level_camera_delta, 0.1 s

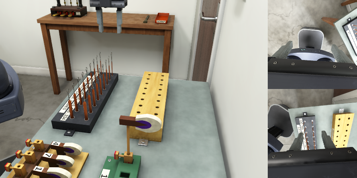R -79 214 781, 0 100 1, 98 0 -18, 51. L -317 132 962, 0 100 0, 63 0 -78, 110. Camera 417, 0 50 87, 100 0 0

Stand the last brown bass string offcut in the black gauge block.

R499499500499500500540 L500500500500500500500
